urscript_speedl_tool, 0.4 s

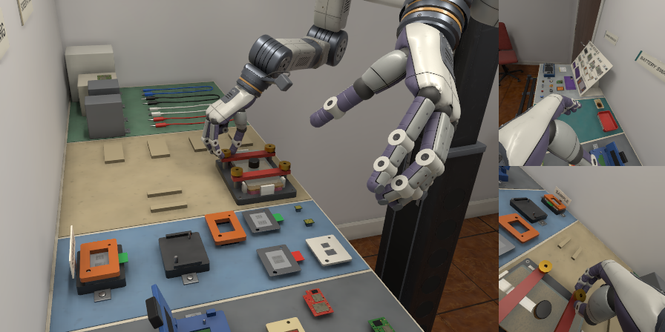R -40 422 890, 0 100 0, -92 0 -40, 16, tips 12 32 123, 23 62 124, 6 64 125, -10 40 61, -21 39 55. L 97 174 381, -70 70 -14, -33 -13 94, 96, tips 15 12 123, 21 -106 124, 4 -106 125, -13 -107 122, -28 -104 102. Base. Camera 480, 1 46 89, 100 -3 0

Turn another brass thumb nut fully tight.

speedl(in_tool([0.000, 0.001, 0.002, 0.00, 0.00, 0.02]), a=5) # right
rq_move(254) # right
set_thumb([0.006, 0.021, -0.015]) # right
set_index([0.000, -0.008, -0.004]) # right
set_middle([0.000, -0.012, -0.009]) # right
set_ring([0.000, 0.002, -0.007]) # right
set_little([-0.001, 0.003, -0.005]) # right
speedl(in_tool([0.000, 0.000, 0.000, 0.00, 0.00, 0.00]), a=5) # left
rq_move(0) # left
set_thumb([0.000, 0.000, 0.000]) # left
set_index([0.000, 0.000, 0.000]) # left
set_middle([0.000, 0.000, 0.000]) # left
set_ring([0.000, 0.000, 0.000]) # left
set_little([0.000, 0.000, 0.000]) # left
set_base([0.000, 0.000, 0.000])
